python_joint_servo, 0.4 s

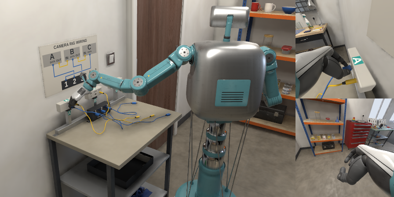R joints 4 22 4 137 -8 -99 86, 429 -371 213, 55 15 -82, 26 -97 0, 10, tips 18 30 107, 17 65 108, 7 44 74. L joints -29 49 67 65 10 -73 109, 36 882 163, 26 45 -85, 90 -42 5, 3, tips 13 -35 124, 16 -60 125, 6 -46 62. Torso joints 389. Base. Camera -1486 538 860, 92 -6 -39, -6 -100 2
right.servo_j([0.065, 0.382, 0.075, 2.391, -0.140, -1.724, 1.507])
right.gripper.move(0.010)
right.move_thumb(0.018, 0.030, 0.107)
right.move_index(0.017, 0.065, 0.108)
right.move_middle(0.007, 0.044, 0.074)
left.servo_j([-0.504, 0.859, 1.173, 1.133, 0.175, -1.275, 1.908])
left.gripper.move(0.003)
left.move_thumb(0.013, -0.035, 0.124)
left.move_index(0.016, -0.060, 0.125)
left.move_middle(0.006, -0.046, 0.062)
torso.move(0.389)
base.move(0.000, 0.000, 0.000)

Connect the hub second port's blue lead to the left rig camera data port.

right.servo_j([0.072, 0.381, 0.067, 2.388, -0.146, -1.729, 1.507])
right.move_thumb(0.017, 0.029, 0.106)
right.move_index(0.017, 0.064, 0.108)
right.move_middle(0.007, 0.044, 0.073)
left.servo_j([-0.452, 0.908, 1.142, 1.046, 0.171, -1.266, 1.932])
left.gripper.move(0.000)
left.move_thumb(0.022, -0.066, 0.110)
left.move_index(0.022, -0.029, 0.109)
left.move_middle(0.006, -0.046, 0.063)
